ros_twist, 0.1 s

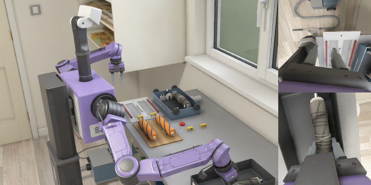R 401 -647 29, 34 -4 -94, -11 -99 0, 44. L 355 381 157, 0 0 -100, 94 -33 0, 42. Base. Camera -382 -1545 964, 38 84 -40, 90 -44 -6

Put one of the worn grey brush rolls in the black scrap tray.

right_twist: {linear: {x: 0.000, y: 0.000, z: 0.000}, angular: {x: 0.00, y: 0.00, z: 0.00}}
right_gripper: {position: 0.059}
left_twist: {linear: {x: 0.000, y: 0.000, z: 0.000}, angular: {x: 0.00, y: 0.00, z: 0.00}}
left_gripper: {position: 0.042}
cmd_vel: {linear: {x: 0.000, y: 0.000}, angular: {z: 0.00}}
